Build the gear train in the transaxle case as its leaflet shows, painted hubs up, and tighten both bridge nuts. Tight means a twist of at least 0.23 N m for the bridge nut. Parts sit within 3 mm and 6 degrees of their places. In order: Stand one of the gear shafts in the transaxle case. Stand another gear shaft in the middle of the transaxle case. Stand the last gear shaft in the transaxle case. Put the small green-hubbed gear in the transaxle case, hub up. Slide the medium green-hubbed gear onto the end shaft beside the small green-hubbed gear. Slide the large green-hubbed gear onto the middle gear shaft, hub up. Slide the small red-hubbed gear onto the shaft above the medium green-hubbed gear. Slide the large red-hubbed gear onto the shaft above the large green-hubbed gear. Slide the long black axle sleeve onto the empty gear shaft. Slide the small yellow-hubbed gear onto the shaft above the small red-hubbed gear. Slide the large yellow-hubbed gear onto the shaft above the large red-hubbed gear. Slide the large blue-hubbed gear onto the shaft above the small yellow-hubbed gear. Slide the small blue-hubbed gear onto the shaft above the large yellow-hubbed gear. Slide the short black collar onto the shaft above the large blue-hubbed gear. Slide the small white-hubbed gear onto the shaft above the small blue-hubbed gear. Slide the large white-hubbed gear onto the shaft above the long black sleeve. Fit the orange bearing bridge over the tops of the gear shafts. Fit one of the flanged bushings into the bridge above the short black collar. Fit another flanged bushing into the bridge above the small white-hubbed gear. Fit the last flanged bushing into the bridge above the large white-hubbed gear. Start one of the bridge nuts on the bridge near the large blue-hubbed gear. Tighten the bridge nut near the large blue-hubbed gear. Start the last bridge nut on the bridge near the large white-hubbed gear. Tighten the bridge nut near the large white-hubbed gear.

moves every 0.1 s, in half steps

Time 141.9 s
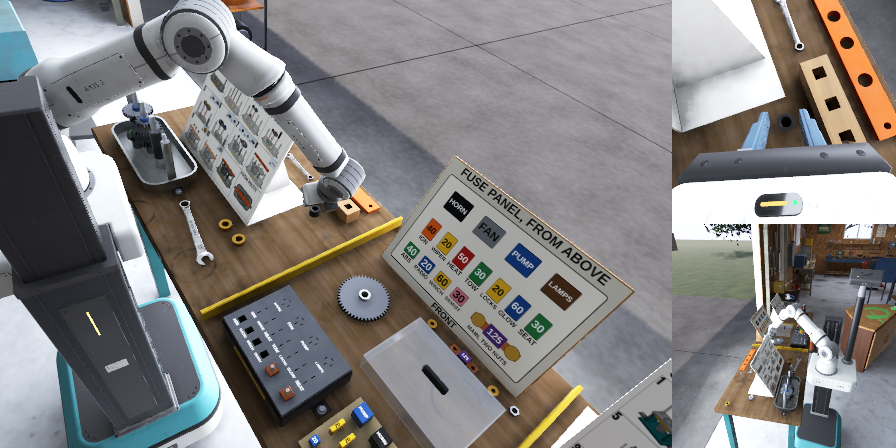C545 R510683448480582554594500535041e455571418

R502544500
R500528500
hold
hold
R498498500498502500460
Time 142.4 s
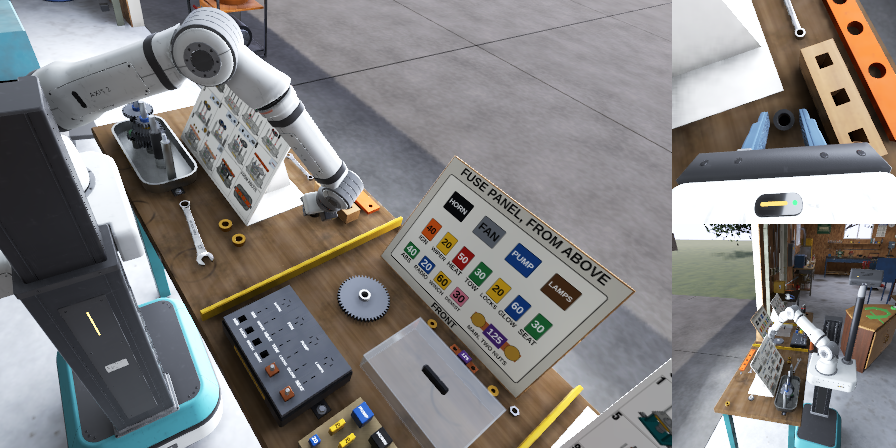C545 R510690448480582554594500535041e458575418

hold
R500500500500500500500
hold
hold
hold
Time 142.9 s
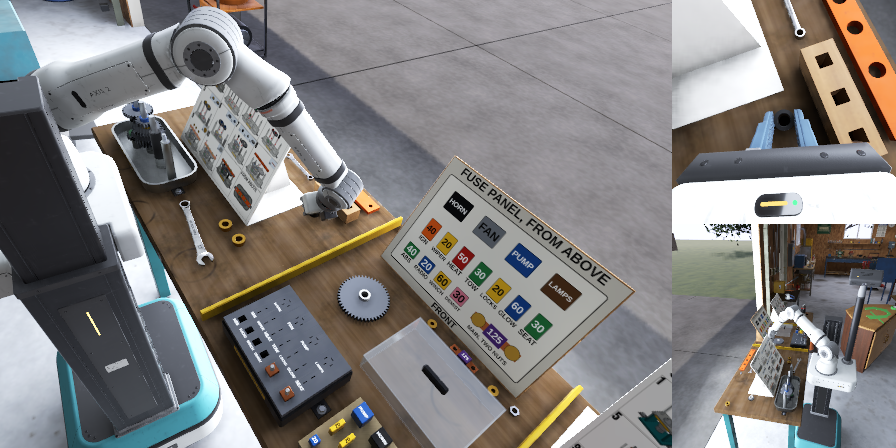C545 R510690448480582554594500535027e457575418

hold
hold
R500476500
R500448500
R500406500
R500378500
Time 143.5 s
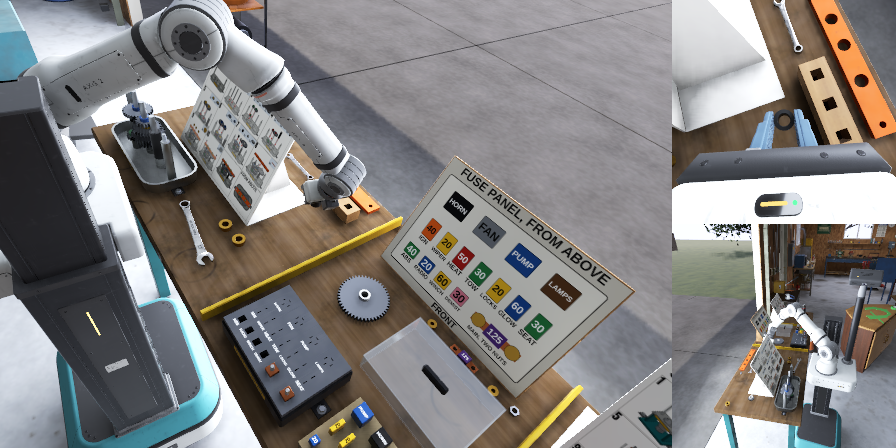C545 R510677448480582554594500535027e454569418

R500360502
R500358502
R500356502
R500356500
R494356503500498502500
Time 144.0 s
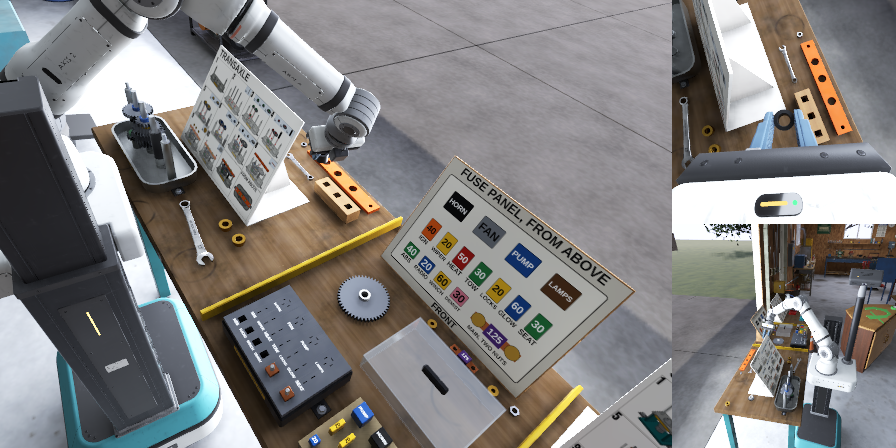C545 R510641448480582553594500535027e440551418

R485360508500496502500
R462376521502490500500
R435402532502482500500
R403442546500472500500
R380480556500462502500
